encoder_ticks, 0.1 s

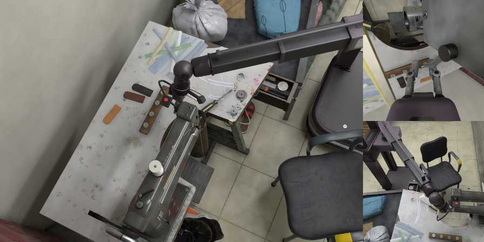R joints 53 225 225 21 -75 35, 692 -745 934, 43 0 -90, 90 -1 43, 19. Torso joints 609. Camera 1196 -336 2449, -28 -23 -93, -43 90 -9
2653,225,225,2286,1197,2445,19,609

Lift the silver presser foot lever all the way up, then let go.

2657,224,224,2310,1215,2433,0,608
